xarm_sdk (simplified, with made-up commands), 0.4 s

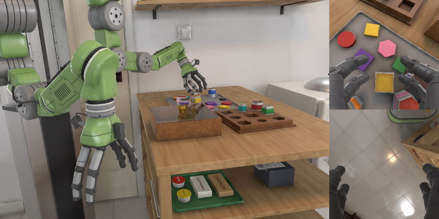R 451 -266 927, 0 0 -100, -1 100 0, 126, tips 18 -74 147, 18 74 147, -18 74 147, -18 -74 147. L 289 627 945, 56 -16 -81, -28 -96 0, 52, tips 18 34 147, 18 -34 147, -18 -34 147, -18 34 147. Base. Camera 830 -648 1226, -49 83 -27, 87 50 -4
right.set_servo_cartesian([450.9, -265.9, 927.3, -179.8, 0.0, -179.5])
right.set_gripper_position(850)
right.move_thumb(18.4, -73.8, 146.7)
right.move_index(18.4, 73.7, 146.7)
right.move_middle(-18.4, 73.7, 146.7)
right.move_ring(-18.4, -73.7, 146.7)
left.set_servo_cartesian([288.9, 627.1, 945.1, -180.0, -35.4, -16.4])
left.set_gripper_position(350)
left.move_thumb(18.4, 34.1, 146.6)
left.move_index(18.4, -33.8, 146.9)
left.move_middle(-18.4, -34.3, 146.6)
left.move_ring(-18.4, 34.4, 146.9)
base.move(0.0, 0.0, 0.0)

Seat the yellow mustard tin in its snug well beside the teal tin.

right.set_servo_cartesian([451.3, -265.8, 927.3, -179.7, -0.1, -179.5])
left.set_servo_cartesian([277.5, 628.6, 942.8, -180.3, -35.2, -16.4])
left.set_gripper_position(349)
left.move_thumb(18.4, 34.2, 146.6)
left.move_index(18.4, -34.0, 146.9)
left.move_middle(-18.4, -34.4, 146.8)
left.move_ring(-18.4, 34.3, 147.0)
